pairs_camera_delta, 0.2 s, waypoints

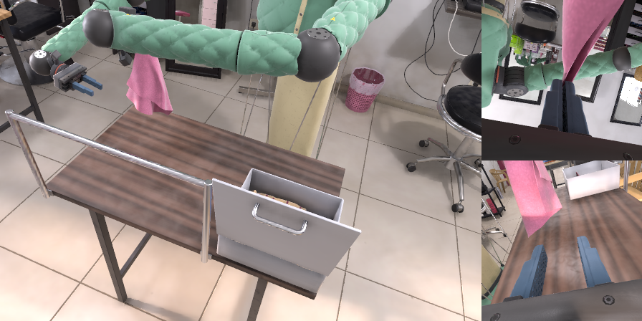R -510 -249 1217, 89 46 -7, -37 62 -69, 37. L -281 -397 1014, 23 -40 89, -96 -25 13, 2. Camera 1653, 10 -72 -69

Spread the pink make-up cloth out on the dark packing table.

R: position x=+44 y=-3 z=-6 rotation rx=+1.5 ry=+0.9 rz=+5.8 grip=-7 | L: position x=+0 y=+0 z=+0 grip=+2
